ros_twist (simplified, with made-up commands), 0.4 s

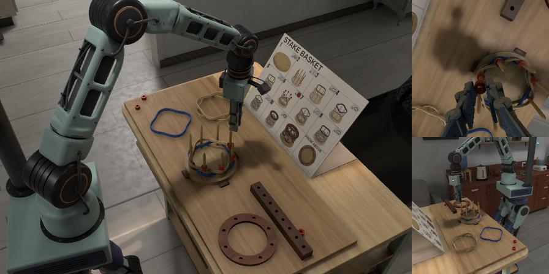R 519 214 1015, 0 1 -100, -61 -79 -1, 17. Base. Camera 164 -657 1874, 21 68 -70, 96 -29 0

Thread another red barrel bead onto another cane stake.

twist: {linear: {x: -0.081, y: 0.113, z: -0.012}, angular: {x: 0.00, y: 0.00, z: 0.00}}
gripper: {position: 0.000}
cmd_vel: {linear: {x: 0.000, y: 0.000}, angular: {z: 0.000}}
